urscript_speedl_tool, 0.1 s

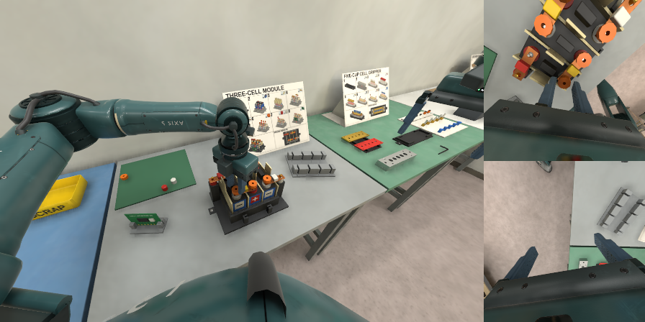R 427 195 297, 1 100 -1, -63 1 78, 110. L -16 353 297, 1 100 -1, 76 -1 -65, 31. Base. Camera 493, 0 66 75, 100 0 0

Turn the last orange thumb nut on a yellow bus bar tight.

speedl(in_tool([0.000, 0.000, 0.000, 0.00, 0.00, 0.00]), a=5) # right
rq_move(0) # right
speedl(in_tool([0.000, 0.002, 0.005, 0.02, 0.01, -2.22]), a=5) # left
rq_move(183) # left
set_base([0.000, 0.000, 0.00])
